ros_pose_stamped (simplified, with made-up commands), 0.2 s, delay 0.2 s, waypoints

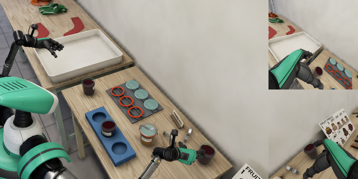R 703 -454 144, 73 35 -59, 43 -90 -1, 96, tips 15 -12 123, 24 106 124, 7 106 125, -10 41 66, -21 39 60. L 438 385 347, 51 -59 -63, -67 -73 14, 96, tips 15 12 123, 21 -106 124, 4 -106 125, -13 -107 122, -28 -104 102. Base. Camera -8 -814 1186, 48 56 -68, 78 -62 5
right_pose: {position: {x: 0.7032, y: -0.4538, z: 0.1439}, orientation: {x: -0.869, y: -0.196, z: -0.442, w: 0.103}}
right_gripper: {position: 0.0960}
right_thumb: {thumb_x: 0.0153, thumb_y: -0.0121, thumb_z: 0.1231}
right_index: {index_x: 0.0237, index_y: 0.1060, index_z: 0.1242}
right_middle: {middle_x: 0.0069, middle_y: 0.1062, middle_z: 0.1254}
right_ring: {ring_x: -0.0102, ring_y: 0.0406, ring_z: 0.0662}
right_little: {little_x: -0.0212, little_y: 0.0391, little_z: 0.0601}
left_pose: {position: {x: 0.4376, y: 0.3846, z: 0.3467}, orientation: {x: 0.852, y: -0.297, z: 0.375, w: 0.213}}
left_gripper: {position: 0.0960}
left_thumb: {thumb_x: 0.0151, thumb_y: 0.0120, thumb_z: 0.1231}
left_index: {index_x: 0.0211, index_y: -0.1056, index_z: 0.1242}
left_middle: {middle_x: 0.0040, middle_y: -0.1062, middle_z: 0.1253}
left_ring: {ring_x: -0.0126, ring_y: -0.1069, ring_z: 0.1215}
left_little: {little_x: -0.0281, little_y: -0.1044, little_z: 0.1022}
base: {forward: 0.0000, left: 0.0000, turn_left: 0.000}

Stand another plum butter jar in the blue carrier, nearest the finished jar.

right_pose: {position: {x: 0.7367, y: -0.5037, z: 0.1237}, orientation: {x: -0.883, y: -0.108, z: -0.455, w: 0.051}}
right_thumb: {thumb_x: 0.0160, thumb_y: -0.0125, thumb_z: 0.1229}
right_index: {index_x: 0.0240, index_y: 0.1059, index_z: 0.1239}
right_middle: {middle_x: 0.0068, middle_y: 0.1063, middle_z: 0.1254}
right_ring: {ring_x: -0.0104, ring_y: 0.0399, ring_z: 0.0666}
right_little: {little_x: -0.0209, little_y: 0.0391, little_z: 0.0600}
left_pose: {position: {x: 0.4374, y: 0.3846, z: 0.3466}, orientation: {x: 0.852, y: -0.297, z: 0.376, w: 0.213}}
base: {forward: -0.0001, left: 0.0000, turn_left: 0.000}
